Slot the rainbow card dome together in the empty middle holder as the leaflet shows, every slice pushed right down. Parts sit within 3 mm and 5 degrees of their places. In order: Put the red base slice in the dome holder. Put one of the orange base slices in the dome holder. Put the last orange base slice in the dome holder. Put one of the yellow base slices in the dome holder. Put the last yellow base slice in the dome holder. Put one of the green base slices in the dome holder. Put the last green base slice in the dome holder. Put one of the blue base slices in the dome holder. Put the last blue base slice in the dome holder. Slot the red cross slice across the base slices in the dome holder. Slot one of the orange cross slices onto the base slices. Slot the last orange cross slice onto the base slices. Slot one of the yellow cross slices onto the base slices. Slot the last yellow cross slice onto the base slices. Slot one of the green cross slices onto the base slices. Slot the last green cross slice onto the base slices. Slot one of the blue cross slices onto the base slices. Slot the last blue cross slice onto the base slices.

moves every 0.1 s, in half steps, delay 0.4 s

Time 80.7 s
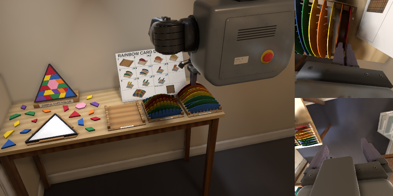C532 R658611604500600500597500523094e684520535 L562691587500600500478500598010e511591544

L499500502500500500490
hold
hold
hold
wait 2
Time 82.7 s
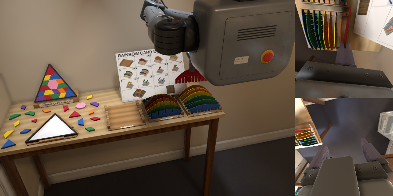C532 R658611604500600500597500523094e684520535 L558667585500600501489499599002e503571545

L407500436500584500500
L409502437500584500500
L418500442500578500500
L429500450497566501500
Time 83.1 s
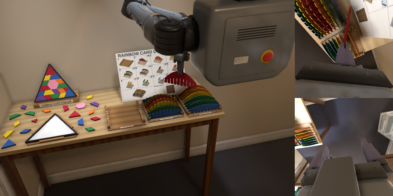C532 R658611604500600500597500523094e684520535 L538665571500600500552500585002e483564539

L449502464499548502500
L468502479500530500500
L485508490500514500500
L495512497500504500500
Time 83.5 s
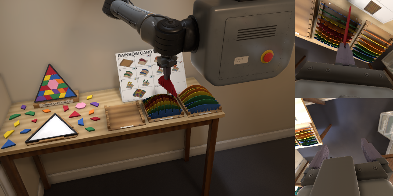C532 R658611604500600500597500523094e684520535 L519665557500600500591499540002e464559527

L500510500
hold
hold
hold
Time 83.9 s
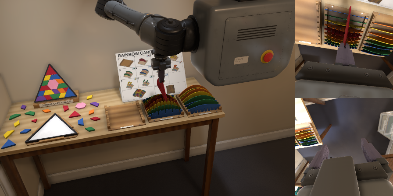C532 R658611604500600500597500523094e684520535 L512666553500600500598500522002e458558521

L500506500
L500516500
L500528500
L500538500
L500542500
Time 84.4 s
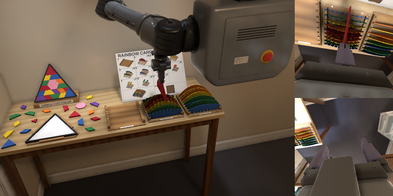C532 R658611604500600500597500523094e684520535 L512667553500600500598500522002e458559522

L502542501
L502542501e502540505
L500542500e497542501
L498540499
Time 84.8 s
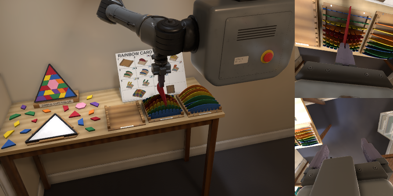C532 R658611604500600500597500523094e684520535 L512674553500600500598500522002e458563523

L498534499
L500522500
L502512501
hold
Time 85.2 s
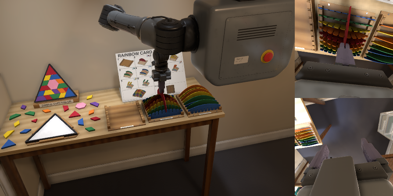C532 R658611604500600500597500523094e684520535 L512684553500600500598500522002e459571524

hold
L500500500
hold
L500500500500500500510
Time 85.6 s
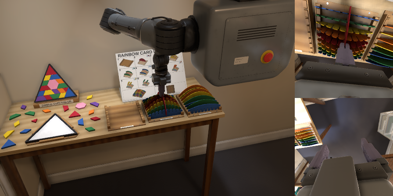C532 R658611604500600500597500523094e684520535 L512688553500600500598500522002e460574525

L500500500500500500507
hold
hold
hold
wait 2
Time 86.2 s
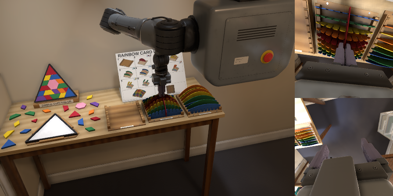C532 R658611604500600500597500523094e684520535 L512688553500600500598500522007e460574525

hold
L500498500
L500494500500492500503
L500494500500468500500
L500496500500442500500
L499500497500422500500
L500500500500410500500e496512495
L500500500500406500500
